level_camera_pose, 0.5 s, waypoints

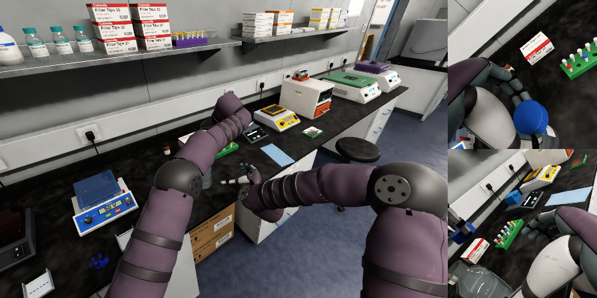R 38 569 627, -73 34 59, 63 0 77, 114, tips 15 -24 137, 21 109 141, 4 109 141, -13 110 136, -28 111 118. L -40 505 754, 0 100 0, 63 0 -77, 41, tips 15 -10 140, 24 -67 141, 7 -66 140, -9 -36 57, -23 -35 52. Camera 723, 0 58 82, 100 0 0
R509642407427534559563500577114t500500500i500500500m500500500r500500500l500500500 L490626439500600500563500423041t500500500i500500500m500500500r500500500l500500500

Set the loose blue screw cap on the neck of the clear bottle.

R491649418427535559563500578114 L475627431500600500574500433026t501479497i498511497m499510497r500499500
